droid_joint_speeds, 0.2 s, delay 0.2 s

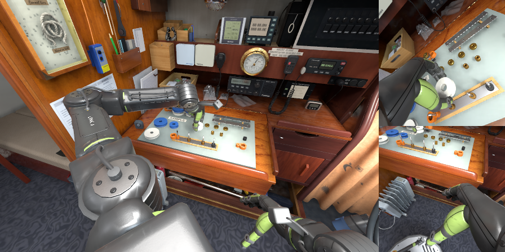R joints 24 -7 -44 119 -146 101 -145, 281 141 64, -42 30 -86, 73 67 -12, 96, tips 15 -12 123, 21 106 124, 4 106 125, -13 107 122, -28 104 102. L joints 91 100 -92 118 56 -71 65, 377 529 102, 0 1 -100, -75 -66 -1, 43, tips 16 -16 125, 24 -74 125, 6 -74 125, -10 -43 56, -22 -42 51. Torso joints 349. Base. Head 59 38. Camera 64 78 529, 40 67 -62, 86 -51 0

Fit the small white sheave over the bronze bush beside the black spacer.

[0.00, 0.00, 0.00, 0.00, 0.00, 0.00, 0.00, 0.00, 0.000, 0.000, 0.000, 0.000, 0.000, 0.000, 0.000, 0.000, 0.000, 0.000, 0.000, 0.000, 0.000, 0.000, 0.000, -0.15, -0.10, -0.13, 0.09, -0.22, 0.08, 0.32, 0.70, 0.000, 0.000, 0.000, 0.000, 0.000, 0.000, 0.000, 0.000, 0.000, 0.000, 0.000, 0.000, 0.000, 0.000, 0.000, 0.000, 0.000, 0.000, 0.00, 0.00, 0.00]
